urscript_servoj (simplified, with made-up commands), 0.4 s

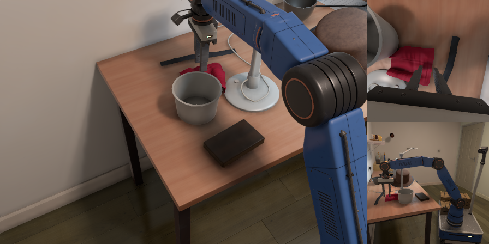R joints 65 30 68 0 82 97, 617 -809 773, 0 0 -100, 30 -95 0, 37. Camera 672 137 1559, 1 -66 -75, -100 1 -2
servoj([1.1335, 0.5210, 1.1902, 0.0045, 1.4268, 1.7011])
rq_move(181)

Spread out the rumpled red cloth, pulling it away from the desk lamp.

servoj([1.1348, 0.5259, 1.1924, 0.0041, 1.4209, 1.7084])
